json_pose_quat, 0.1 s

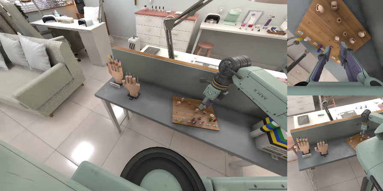R 656 -162 107, 0 1 -100, 79 -62 0, 27. Base. Camera 229 28 566, 62 23 -75, 35 -93 0
{"arm": {"position": [0.656, -0.162, 0.107], "rotation": [0.001, -0.899, -0.437, -0.003], "gripper": 0.027}, "base": [0.000, 0.000, 0.000]}

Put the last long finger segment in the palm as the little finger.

{"arm": {"position": [0.654, -0.216, 0.087], "rotation": [0.002, -0.909, -0.418, 0.001]}}
